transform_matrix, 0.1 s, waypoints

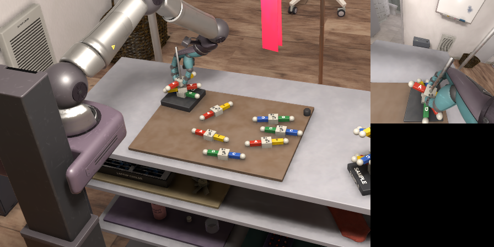R 620 -9 102, -30 15 -94, 41 91 1, 26, tips 15 26 124, 24 67 125, 7 67 125, -10 43 56, -22 42 51. Base. Camera -837 -837 1176, 69 40 -60, 42 -90 -12
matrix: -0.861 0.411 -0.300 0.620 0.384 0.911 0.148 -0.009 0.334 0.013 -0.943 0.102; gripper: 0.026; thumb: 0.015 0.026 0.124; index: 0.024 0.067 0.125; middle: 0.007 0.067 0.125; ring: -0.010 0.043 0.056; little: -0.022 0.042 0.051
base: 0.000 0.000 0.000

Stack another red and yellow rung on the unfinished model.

matrix: -0.862 0.412 -0.295 0.620 0.385 0.911 0.147 -0.009 0.329 0.014 -0.944 0.093; gripper: 0.012; thumb: 0.018 0.044 0.120; index: 0.023 0.058 0.123; middle: 0.006 0.059 0.122; ring: -0.011 0.043 0.056
base: 0.000 -0.001 0.000
